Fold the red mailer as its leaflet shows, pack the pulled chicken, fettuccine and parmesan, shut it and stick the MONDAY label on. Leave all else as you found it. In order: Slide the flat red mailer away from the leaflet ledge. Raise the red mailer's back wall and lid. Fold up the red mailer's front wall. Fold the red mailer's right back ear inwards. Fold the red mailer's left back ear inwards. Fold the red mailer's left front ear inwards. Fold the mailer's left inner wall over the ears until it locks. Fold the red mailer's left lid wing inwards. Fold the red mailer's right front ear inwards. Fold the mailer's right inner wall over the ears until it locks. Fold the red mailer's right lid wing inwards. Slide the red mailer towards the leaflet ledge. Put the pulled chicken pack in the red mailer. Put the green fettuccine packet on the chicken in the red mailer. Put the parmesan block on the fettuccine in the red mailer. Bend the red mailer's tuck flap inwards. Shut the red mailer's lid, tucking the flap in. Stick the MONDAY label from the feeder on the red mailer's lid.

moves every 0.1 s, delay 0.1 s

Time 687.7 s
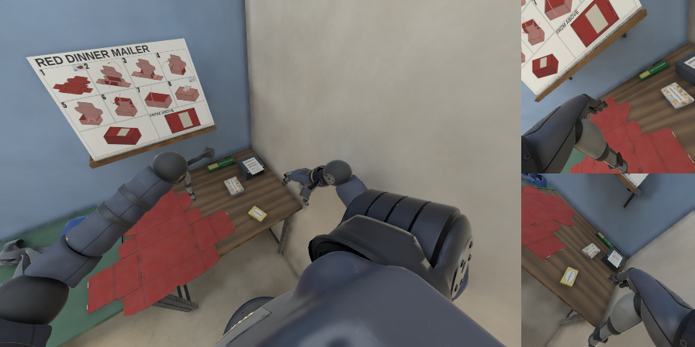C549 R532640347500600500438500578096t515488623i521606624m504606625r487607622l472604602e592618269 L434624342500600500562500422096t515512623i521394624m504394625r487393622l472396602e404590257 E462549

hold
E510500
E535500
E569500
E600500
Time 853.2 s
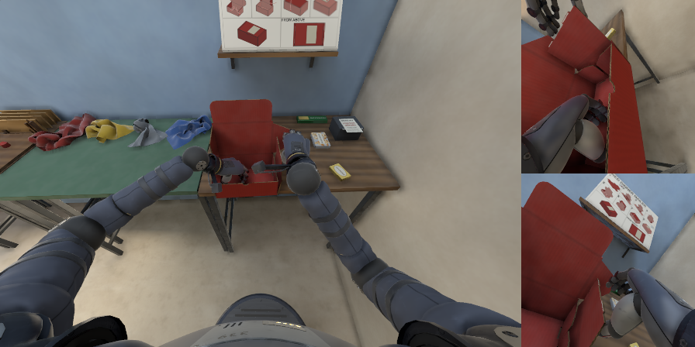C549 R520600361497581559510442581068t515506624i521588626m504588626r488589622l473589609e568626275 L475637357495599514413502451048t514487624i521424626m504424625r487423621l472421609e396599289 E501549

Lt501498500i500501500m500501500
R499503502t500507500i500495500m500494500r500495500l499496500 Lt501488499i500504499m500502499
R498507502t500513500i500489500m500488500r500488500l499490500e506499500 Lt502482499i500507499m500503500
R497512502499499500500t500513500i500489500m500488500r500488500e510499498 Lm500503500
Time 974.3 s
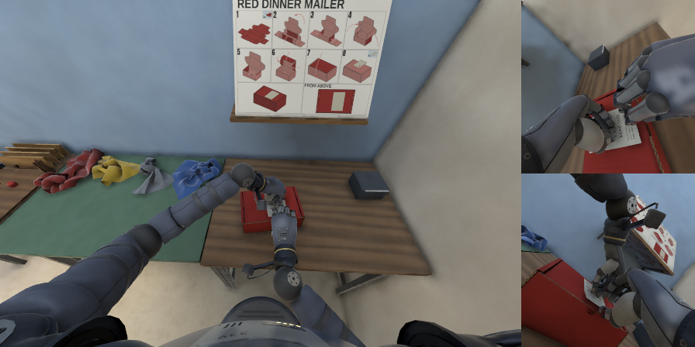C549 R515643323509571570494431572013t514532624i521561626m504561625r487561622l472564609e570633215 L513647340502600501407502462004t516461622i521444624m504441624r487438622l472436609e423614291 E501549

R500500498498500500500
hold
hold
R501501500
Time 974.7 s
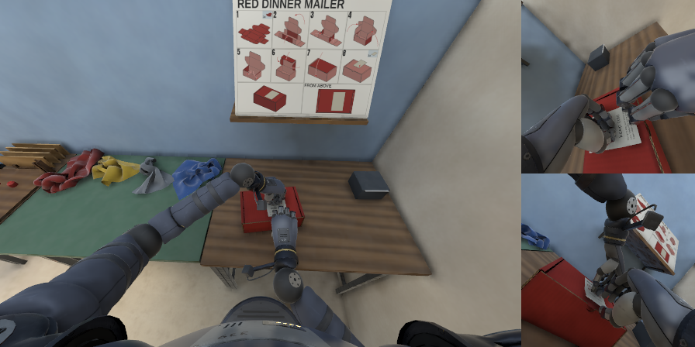C549 R515643322509572568493432573013t515532624i521561626m504561625r487561622l472564609e569633214 L513647340502600501407502462004t516461622i521444624m504441624r487438622l472436609e423614291 E501549

R502501497
R503503492499499500500
R507507488
R510512486499499499500
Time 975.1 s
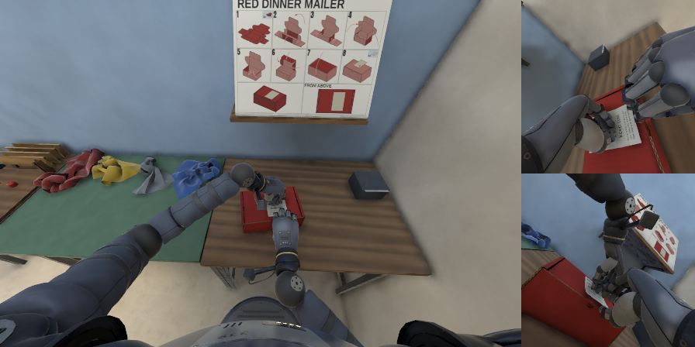C549 R516644318509573568493432573013t515532624i521561626m504561625r487561622l472564609e572632211 L513647340502600501407502462004t516461622i521444624m504441624r487438622l472436609e423614291 E501549

R513518490
R513522497
R509519503
R503513507
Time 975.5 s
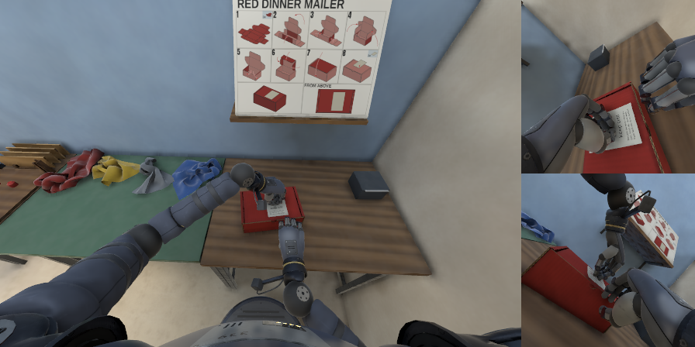C549 R521652316509573568492433574013t515532624i521561626m504561625r487561622l472564609e577630209 L513647340502600501407502462004t516461622i521444624m504441624r487438622l472436609e423614291 E501549

R500508508
R499505506
L498507497500501501500
R500501502 L497506494499501502500
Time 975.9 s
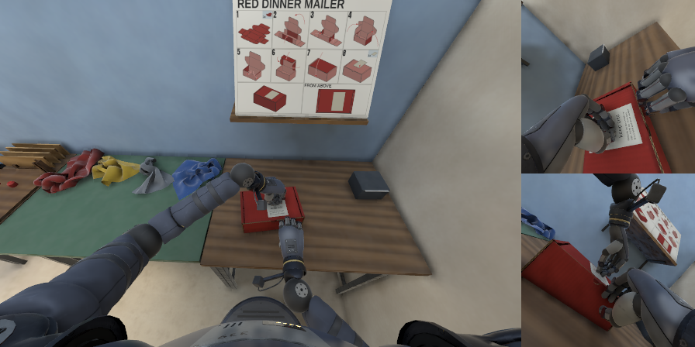C549 R521654318509573568492433574013t515532624i521561626m504561625r487561622l472564609e577630211 L512647340502600501407503463005t516462622i520443624m504440624r487438622l472436609e423614291 E501549

L498505489499501502500
L498505485499501502500
L499505483m500499501
Rm500500501 L500505482499501501500
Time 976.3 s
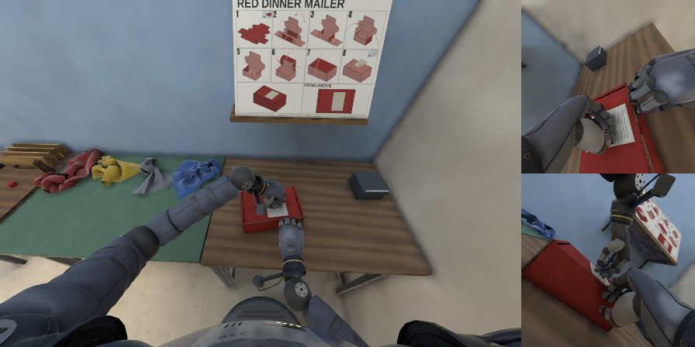C549 R521654318509573568492433574013t515532624i521561626m504561625r487561622l472564609e577630211 L512646335501600501407501463011t514466624i520440625m504439625r487438622l472436609e422615289 E501549

L502506482
L502506482
L501505486
Rm501500500 L500505490
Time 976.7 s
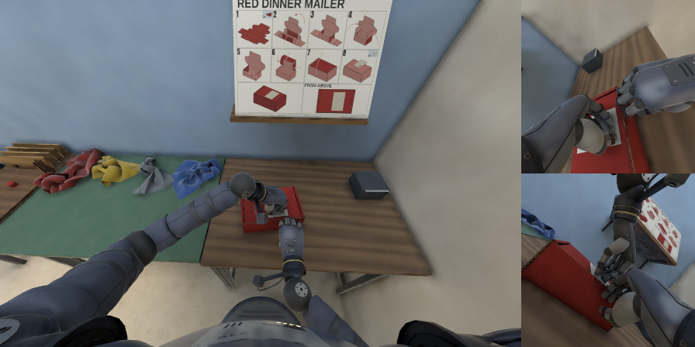C549 R521654318509573568492433574013t514532624i521561626m504561626r487561622l472564609e577630211 L513647329501600501407501464012t514467624i521440625m504439625r487438622l472436609e421617287 E501549

L500505494
hold
Rm500501500
hold
hold
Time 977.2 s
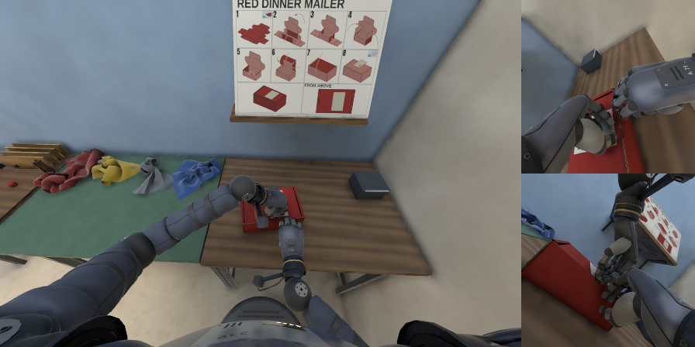C549 R521654318509573568492433574013t514532624i521561626m504561625r487561622l472564609e577630211 L513647328501600501407501464012t514467624i521440625m504439625r487438622l472436609e420617286 E501549

hold
L499501500499501501500t501502500i500497500m500498500r500498500l500499500
L500496501499503501500t501507501i501492501m500493501r500494500l500494500
L501491506500505500500t500512500i500488500m500490500r500490500l500489500
L501488511500506500500t500512500i500489500m500489500r500490500l500489500
L500491517500506500500r500492500
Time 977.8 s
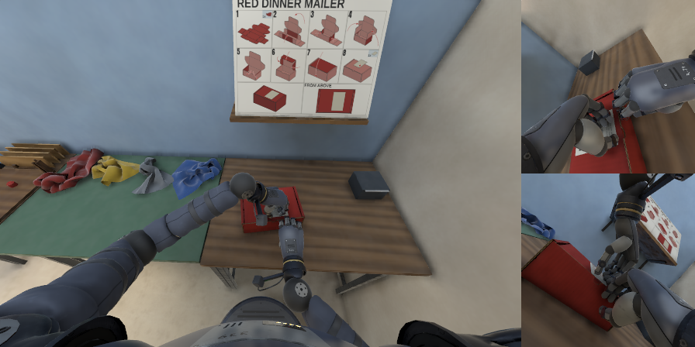C549 R521654318509573568492433574013t514532624i521561626m504561625r487561622l472564609e577630211 L513644330500600500405500470034t515478624i521428625m504429625r487428622l472425609e421615289 E501549

L500496522500506500500m500496500
Rm499500500 L500499525500506500500i500499500
L500499525500506500500
L500499524500506500500
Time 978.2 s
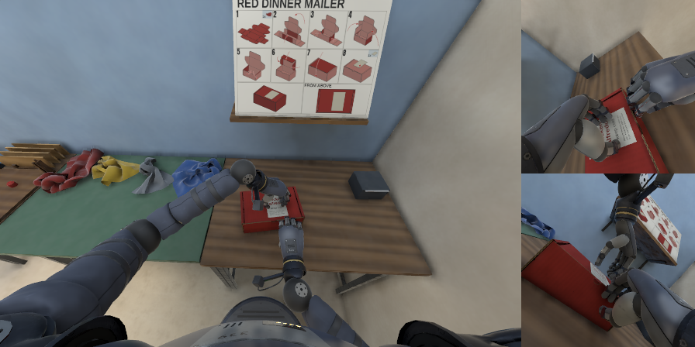C549 R521654318509573568492433574013t514532624i521561626m504561625r487561622l472564609e577630211 L513643339500600500402500479041t515482624i521425626m504425625r487424622l472423609e424610295 E501549

L500499524500507500500
L500499524500506500500
L499500522500505500500
Rm501501500 L500503515500504500500
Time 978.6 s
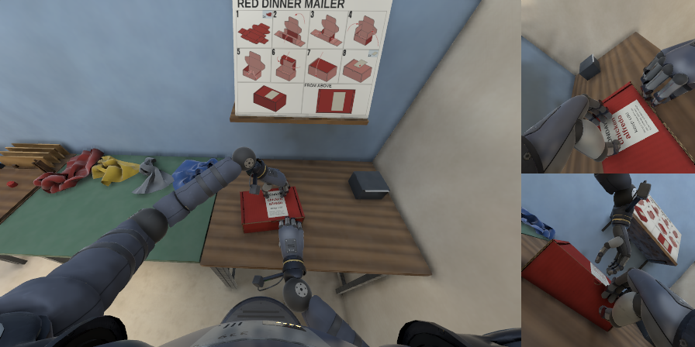C549 R521654318509573568492433574013t514532624i521561626m503561625r487561622l472564609e577630211 L513642348500600500401500487041t515482624i521425626m504425625r487424622l472423609e429606300 E501549

L500507508
L500510503
R500500500 L499511502
L499508501
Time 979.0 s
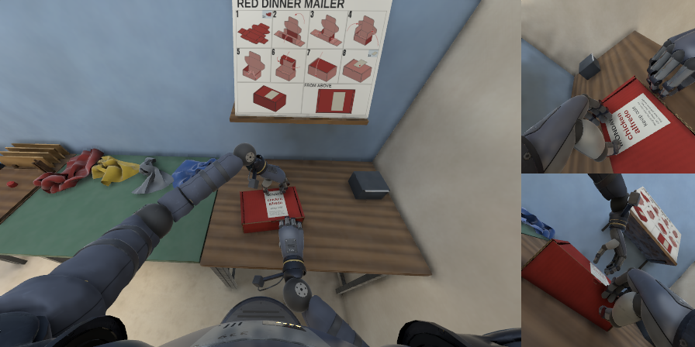C549 R521654318509573568492433574013t514532624i521561626m504561625r487561622l472564609e577630211 L513645352500600500401500489041t515482624i521425626m504425625r487424622l472423609e430606300 E501549

L500506500
Li500499500
Rm500499500 Lm500499501
hold
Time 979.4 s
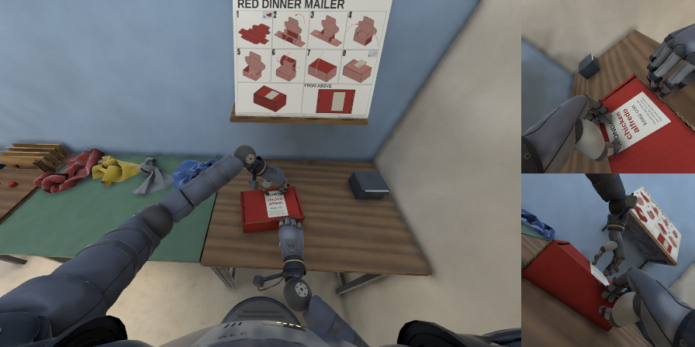C549 R521654318509573568492433574013t514532624i521561626m504561625r487561622l472564609e577630211 L513646352500600500401500489041t515482624i521426625m504426625r487424622l472423609e431606300 E501549

hold
L499506497m500498501
L499506493i500498500
L500506487t500499500
L501506482t502499501
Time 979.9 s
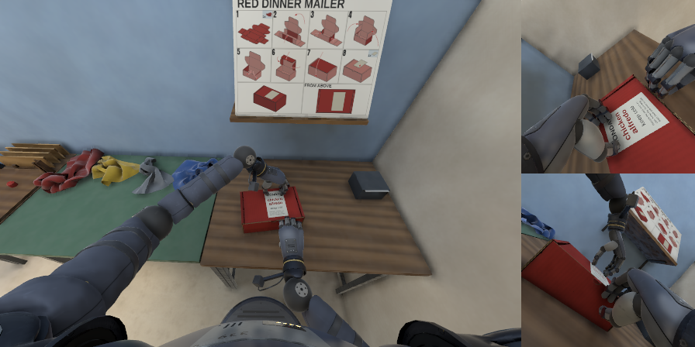C549 R521654318509573568492433574013t514532624i521561626m504560625r487561622l472564609e577630211 L513646350500600501401500489042t513482624i521424625m504425625r487424622l472423609e429607299 E501549

L502506479
Rm499501501 L502506478m500498501
Rm500501500 L501507479t503499500i500501500m500498501
L501507479t504500500
